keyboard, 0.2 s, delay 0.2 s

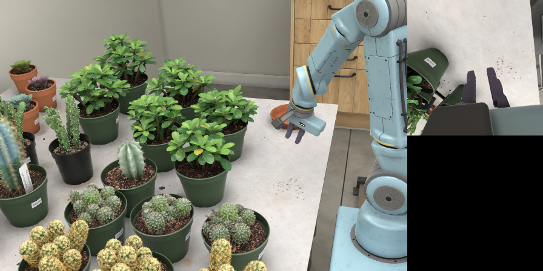R 191 730 1174, -24 95 18, 78 30 -55, 20. Camera 848, -4 52 85, 100 8 0

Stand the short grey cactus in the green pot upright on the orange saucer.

> a27 r9 s36 q1
